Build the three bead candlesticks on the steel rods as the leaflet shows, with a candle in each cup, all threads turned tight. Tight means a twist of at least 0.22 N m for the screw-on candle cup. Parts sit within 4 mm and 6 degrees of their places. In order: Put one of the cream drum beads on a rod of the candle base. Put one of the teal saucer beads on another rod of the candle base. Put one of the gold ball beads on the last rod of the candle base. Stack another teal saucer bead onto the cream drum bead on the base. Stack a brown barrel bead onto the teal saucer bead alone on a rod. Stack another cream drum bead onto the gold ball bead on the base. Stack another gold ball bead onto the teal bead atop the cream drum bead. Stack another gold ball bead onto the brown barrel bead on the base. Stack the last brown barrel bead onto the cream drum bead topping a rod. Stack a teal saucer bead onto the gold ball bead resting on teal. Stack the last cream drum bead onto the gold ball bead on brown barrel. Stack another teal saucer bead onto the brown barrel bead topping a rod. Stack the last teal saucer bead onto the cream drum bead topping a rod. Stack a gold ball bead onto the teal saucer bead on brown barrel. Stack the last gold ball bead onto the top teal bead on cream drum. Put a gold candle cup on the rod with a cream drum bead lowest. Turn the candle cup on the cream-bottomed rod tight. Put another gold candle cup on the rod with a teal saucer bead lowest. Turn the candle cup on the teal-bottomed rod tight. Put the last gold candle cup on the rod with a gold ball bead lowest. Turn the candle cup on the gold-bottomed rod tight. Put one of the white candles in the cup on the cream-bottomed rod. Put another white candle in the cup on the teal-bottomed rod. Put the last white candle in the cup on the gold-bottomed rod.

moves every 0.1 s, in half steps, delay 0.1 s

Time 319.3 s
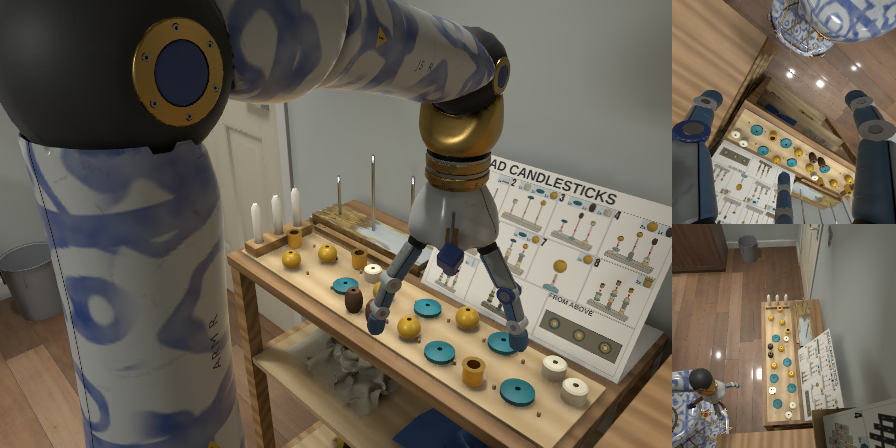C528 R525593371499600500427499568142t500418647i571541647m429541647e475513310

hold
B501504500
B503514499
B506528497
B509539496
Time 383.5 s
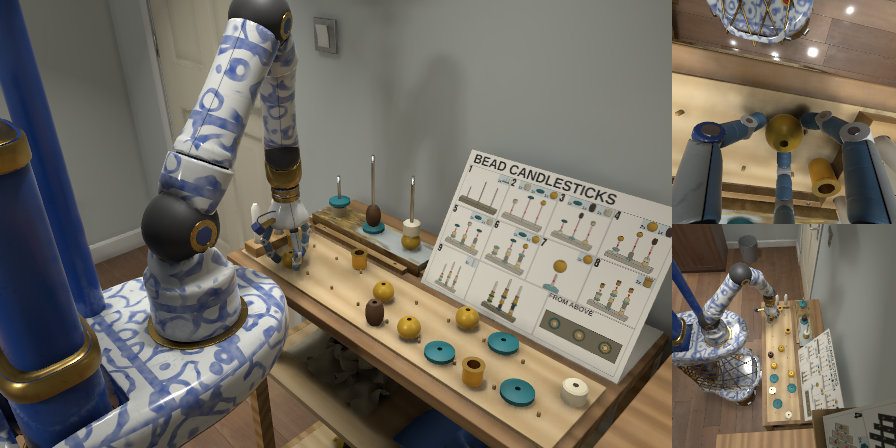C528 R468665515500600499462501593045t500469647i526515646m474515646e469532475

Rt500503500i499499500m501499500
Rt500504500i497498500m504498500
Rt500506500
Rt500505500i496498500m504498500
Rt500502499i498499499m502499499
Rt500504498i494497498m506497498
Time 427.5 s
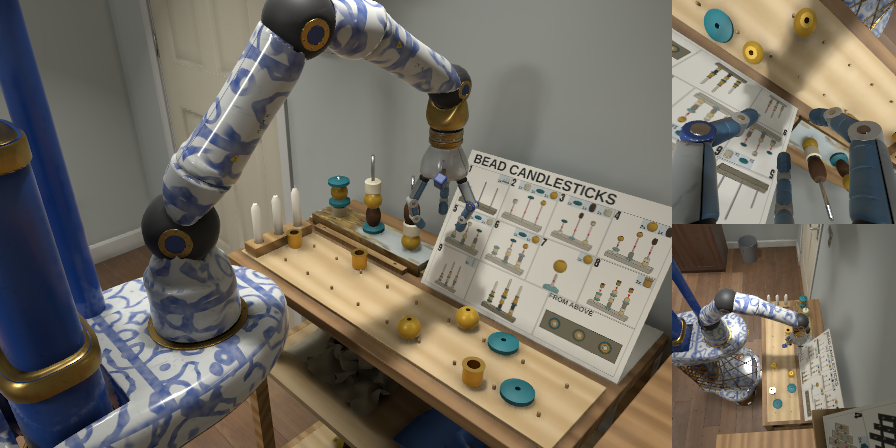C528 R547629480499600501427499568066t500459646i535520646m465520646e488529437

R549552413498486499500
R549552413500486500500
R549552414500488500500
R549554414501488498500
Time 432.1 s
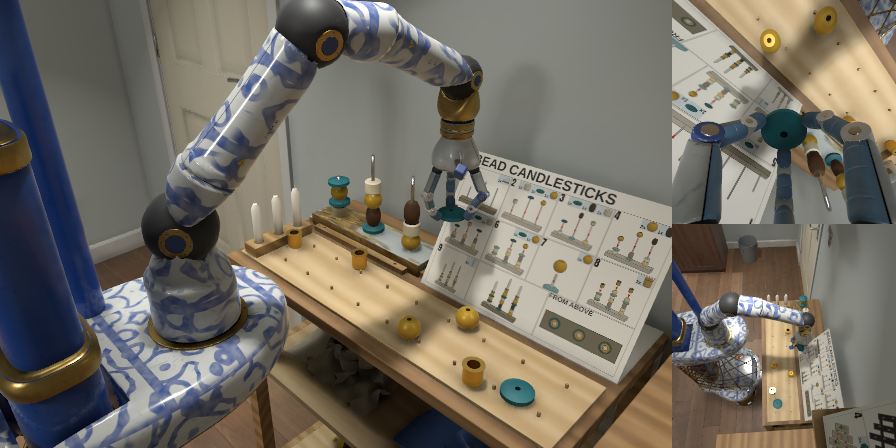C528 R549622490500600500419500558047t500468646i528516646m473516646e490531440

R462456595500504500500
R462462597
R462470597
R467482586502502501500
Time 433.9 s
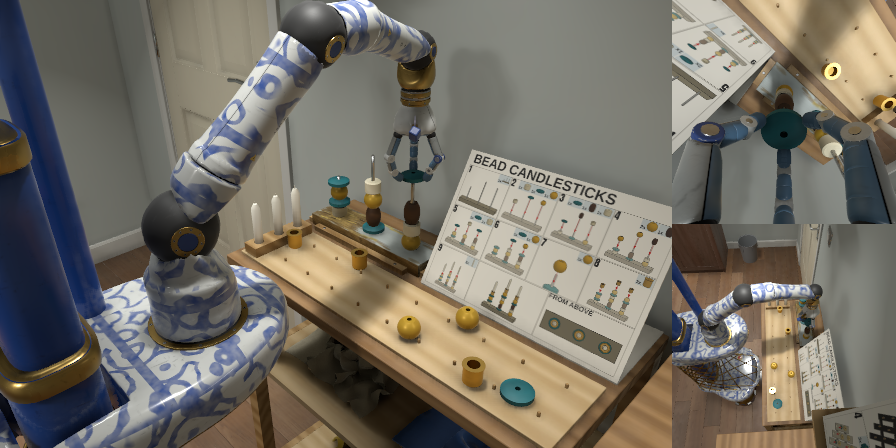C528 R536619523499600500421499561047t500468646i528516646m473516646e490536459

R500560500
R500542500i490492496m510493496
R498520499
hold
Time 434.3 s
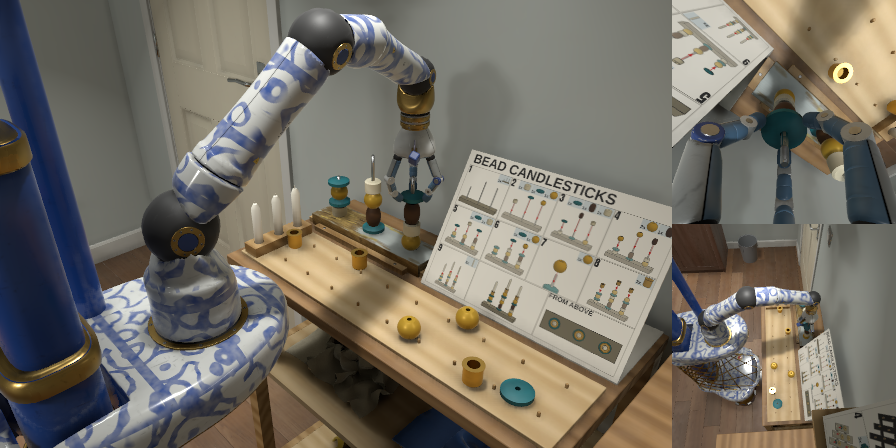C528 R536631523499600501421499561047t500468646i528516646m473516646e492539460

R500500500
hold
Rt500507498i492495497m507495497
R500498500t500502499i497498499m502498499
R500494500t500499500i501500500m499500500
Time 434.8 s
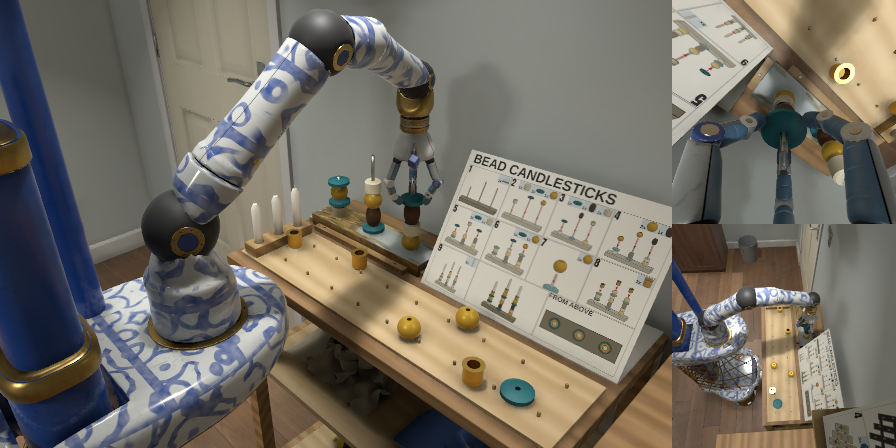C528 R535632522500600501421499561047t500468646i528516646m473515646e493539460

R500476500t500499500i501500500m499501500
R501458498
R510458493t500499500i501500500m499501500
R520472485t500496500i504502500m497502500
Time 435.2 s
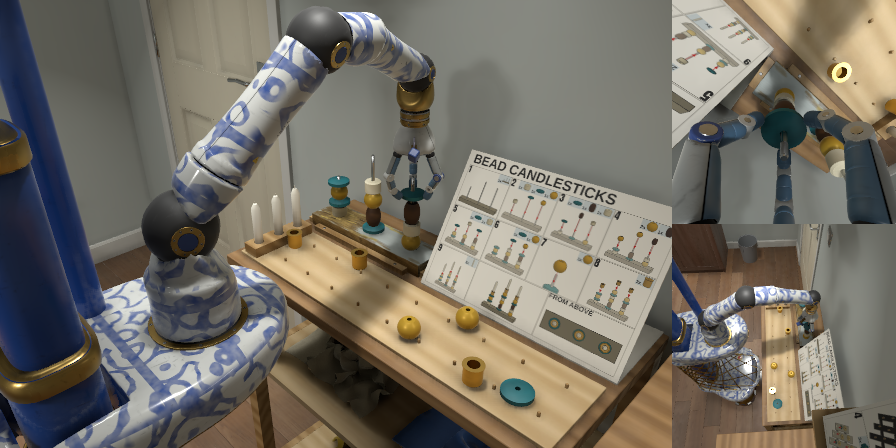C528 R536626522500600501421499561051t500466646i530516646m472516646e491537458

R531490462t500493500i505504500m493504500
R536502437
R540510415498498499500e512492450
R538516403i502501500e510490445
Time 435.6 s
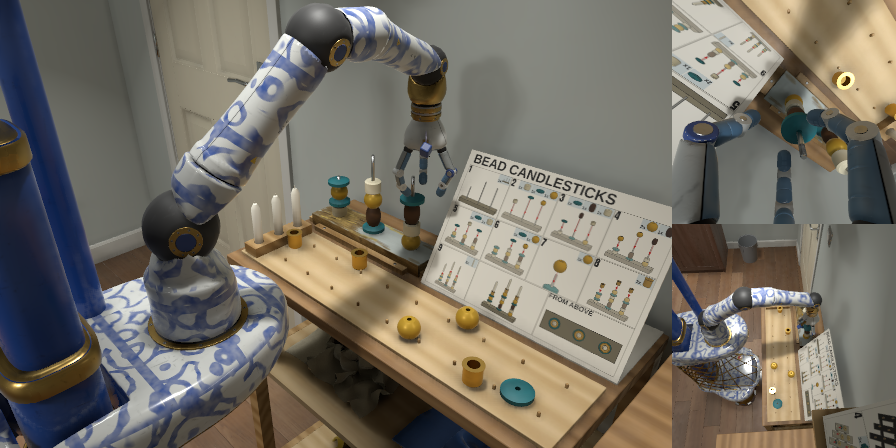C528 R542624513500600501421499561063t500460647i534520646m466520646e493536452

R535518397500498500500
R530518397499498502500
R528520396499498502500
R528520396500496500500
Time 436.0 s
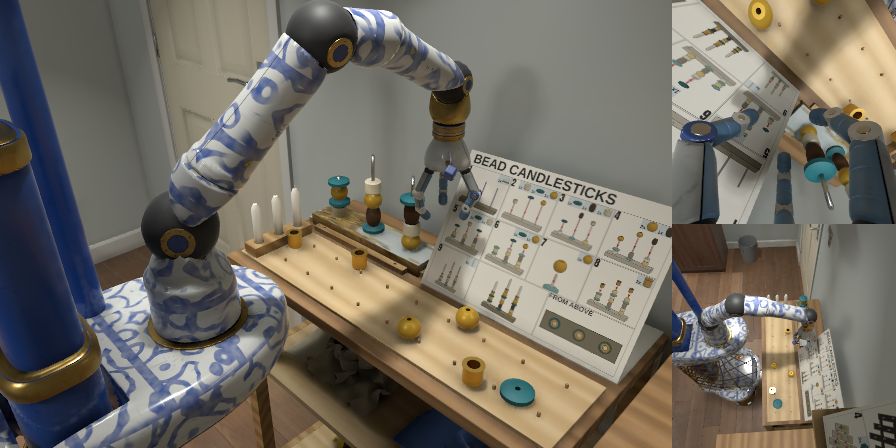C528 R549628494500600501420499560065t500459646i535520646m465520646e493534443

R525522395
R523522394498498499500
R523524394497498501500
R523524394
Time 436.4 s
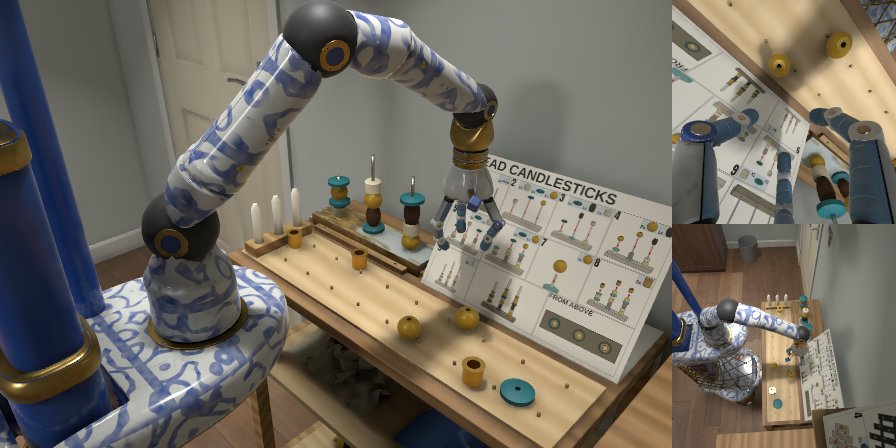C528 R554633473500600501419499558065t500459646i536520646m465520646e493533433

R522526396500498500500
R520526395500496500500
R519528397
R519530397498498499500
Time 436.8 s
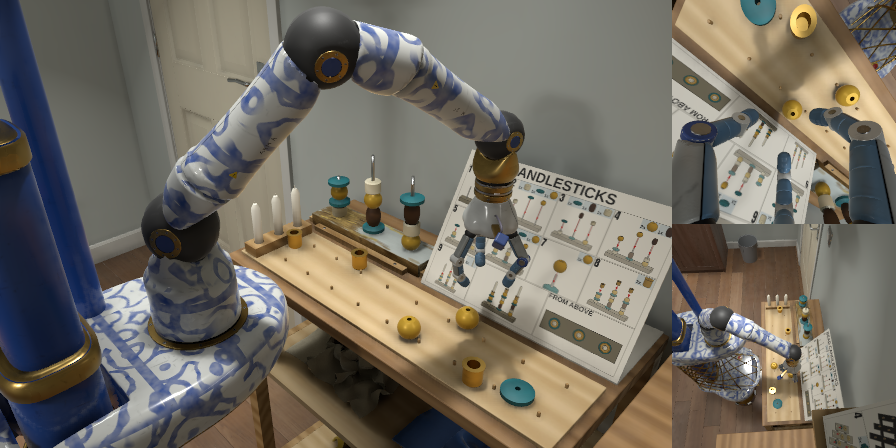C528 R559638451499600501417499556065t500459646i536520646m465520646e494534423

R518532396498498499500
R517532398
R515538401500498500500
R513542409
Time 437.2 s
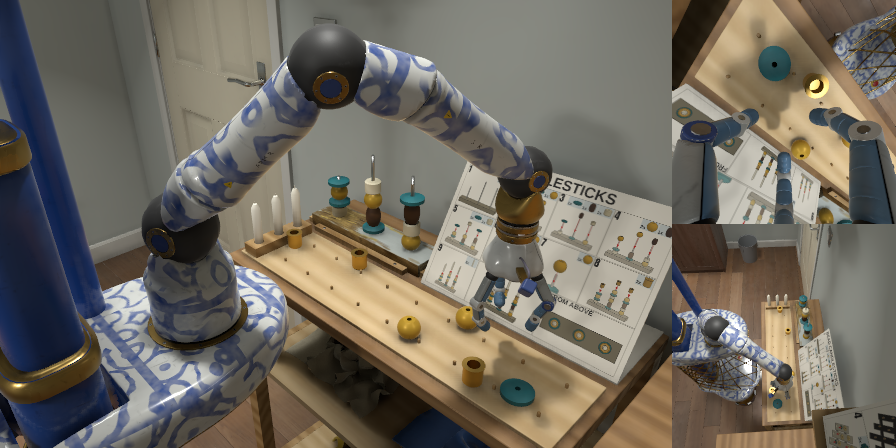C528 R563645427499600501416499555065t500459646i536520646m465520646e497540411

R511540434
R504534462498500499500
R503518484
R501506494
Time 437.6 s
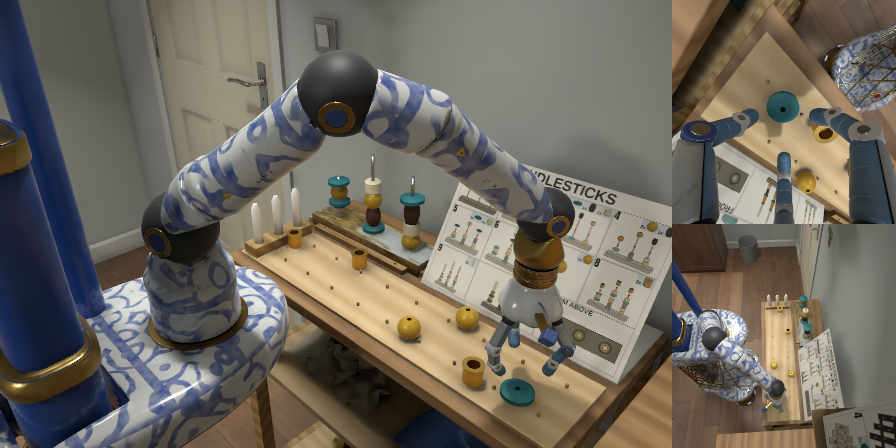C528 R565653415499600501416498554065t500459646i536520646m465520646e499544406

hold
hold
hold
hold
R499518502
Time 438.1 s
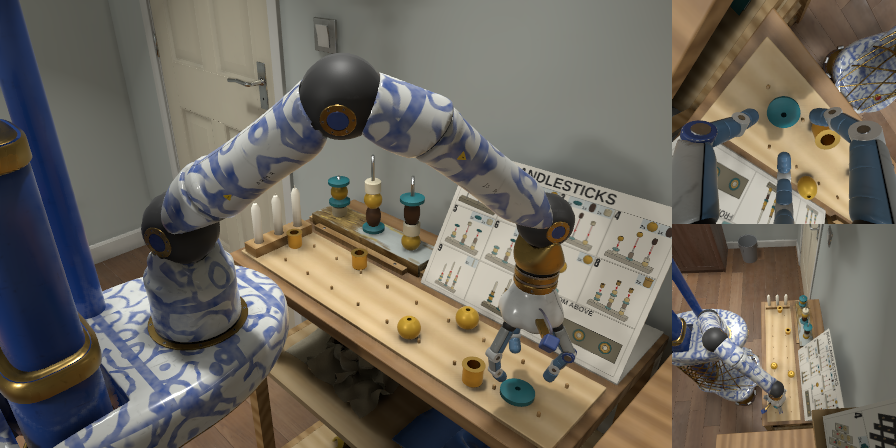C528 R565654414499600501416499554065t500459646i536520646m465520646e499544406

R501538503t500503500i498499500m502499500
R502548501t500502500
R500546500t500505499i493496499m507496499
R500540500t500502500i497499500m502499500
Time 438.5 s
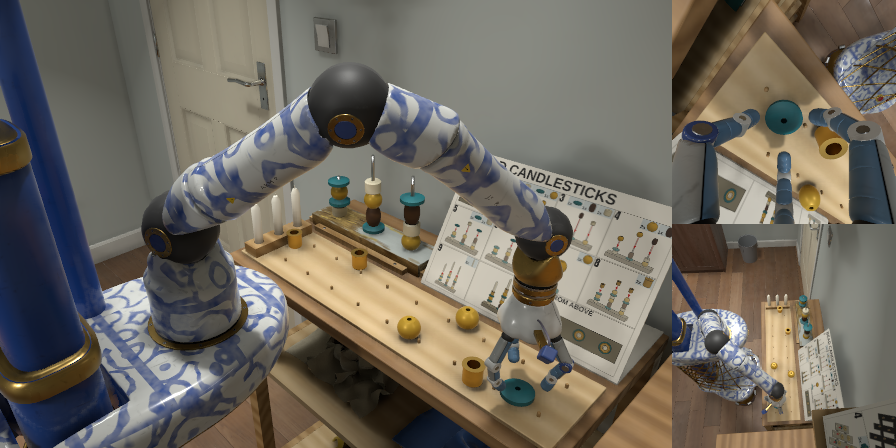C528 R566660415499600501416499554063t500461647i535520646m466520646e502548406

R500530500t500503500i496498500m503498500
R500516500t500500501i501501501m499500501
hold
hold
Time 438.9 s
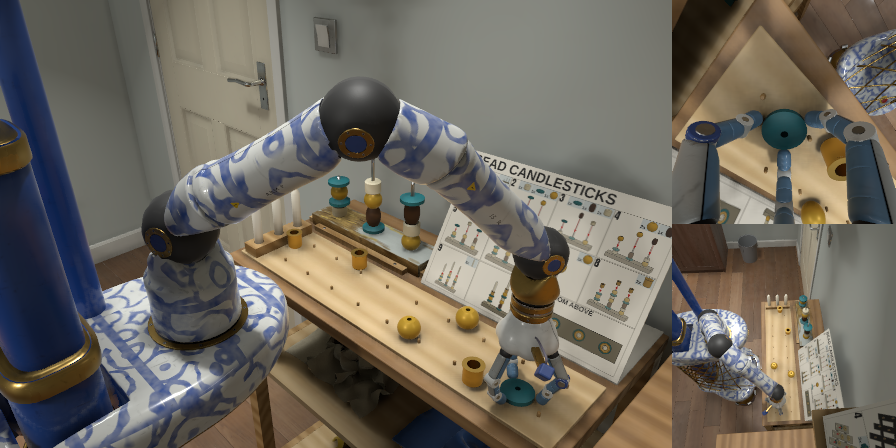C528 R565666414499600501416499554055t500464646i531518646m469518646e504551406

Rt500503500i497499500m503499500
Rt500506500i495497500m505498500
Rm505497500
Rt500506500i496497500m504497500
Rt500503499i498498499m502498499
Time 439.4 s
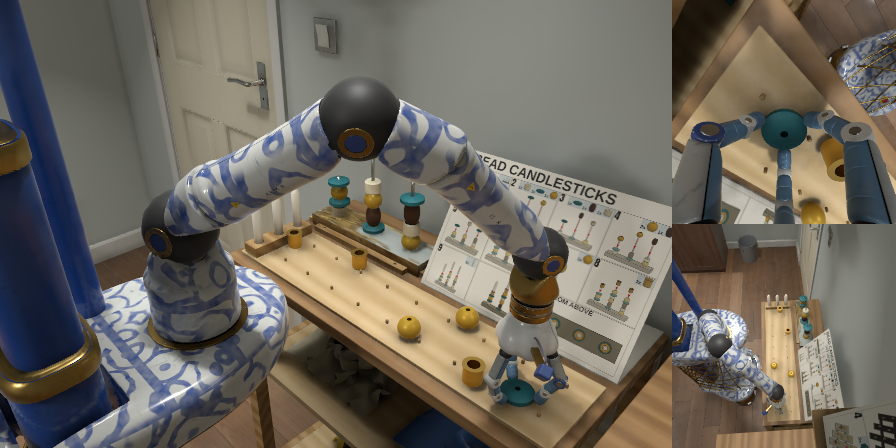C528 R565666414499600501416499554048t500468647i528516647m472517647e504551406

Rt500506498i493496498m507496498
Rt500509497i489494496m511493496
Rt500510497i488493496m512493496
R499496502
R499478502
R498456508
R492438527
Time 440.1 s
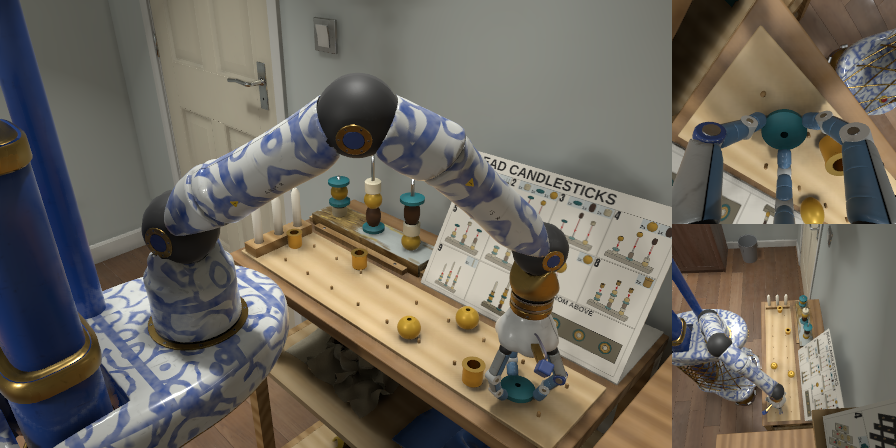C528 R565664415499600501416499554047t500469647i527516646m472517647e504550406

R483434552
R474436574
R470440588500502500500
R468444593
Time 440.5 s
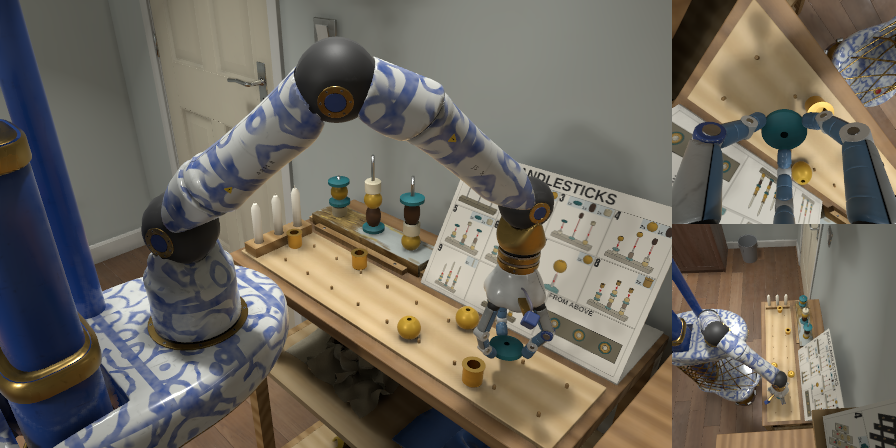C528 R561650427500600500416500554047t500469647i527516646m472517647e498541411

R466446597501502503500
R467450599501502503500
R466454601
R464456600
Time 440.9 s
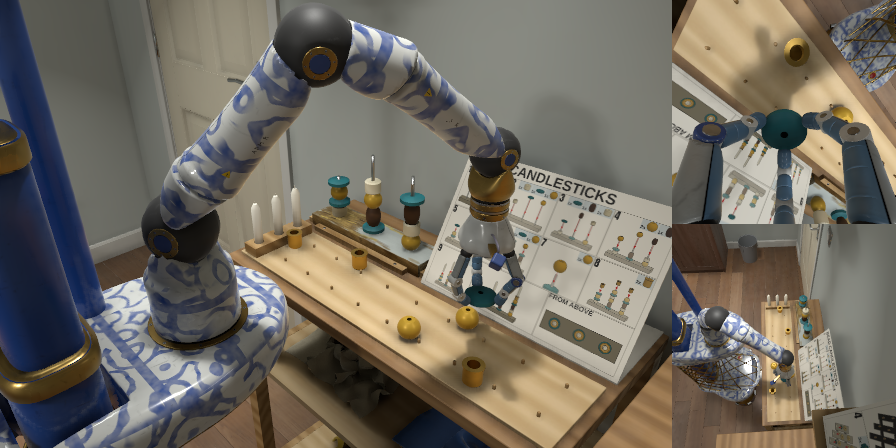C528 R553638449500600500417500556047t500469647i527516646m472517647e490531423

R464458600502502501500
R464458600
R464458602500502500500
R462460601499502502500
